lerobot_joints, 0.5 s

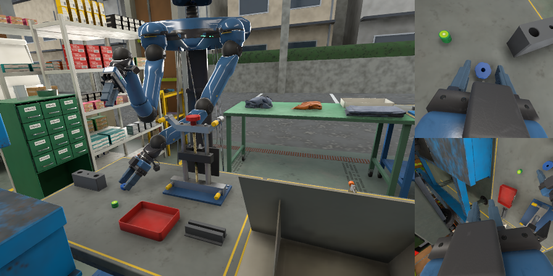R joints 5 30 125 0 -108 90, 621 -263 1122, 73 -6 -68, -68 6 -73, 22. L joints -41 35 41 14 -27 -18, 595 -267 764, 50 -58 -64, -76 -65 0, 56. Torso joints 633. Base. Camera 1414 147 1231, -95 -6 -31, -5 100 -4
{"right_j1.pos": 5.2, "right_j2.pos": 30.1, "right_j3.pos": 125.1, "right_j4.pos": 0.4, "right_j5.pos": -108.4, "right_j6.pos": 90.0, "right_grip.pos": 23, "left_j1.pos": -41.1, "left_j2.pos": 34.7, "left_j3.pos": 41.4, "left_j4.pos": 14.2, "left_j5.pos": -27.2, "left_j6.pos": -18.2, "left_grip.pos": 59, "t1.pos": 632.9, "forward.pos": 0.0, "left.pos": 0.0, "turn_left.pos": 0.0}

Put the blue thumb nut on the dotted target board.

{"right_j1.pos": 5.2, "right_j2.pos": 30.1, "right_j3.pos": 125.1, "right_j4.pos": 0.4, "right_j5.pos": -108.4, "right_j6.pos": 90.0, "right_grip.pos": 23, "left_j1.pos": -41.1, "left_j2.pos": 34.9, "left_j3.pos": 41.0, "left_j4.pos": 14.4, "left_j5.pos": -27.0, "left_j6.pos": -18.4, "left_grip.pos": 0, "t1.pos": 633.0, "forward.pos": -0.1, "left.pos": 0.0, "turn_left.pos": 0.0}
